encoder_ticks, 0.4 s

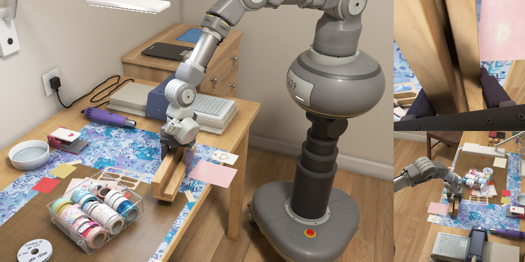R joints -1 76 15 66 -11 30 -41, 653 137 41, 13 17 -98, -81 59 -1, 62. Torso joints 202. Camera 939 1021 757, -31 -78 -54, -93 37 0
2035,2910,2221,2804,1927,2390,1578,62,202

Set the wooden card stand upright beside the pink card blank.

2076,2858,2183,2977,1946,2265,1635,45,202
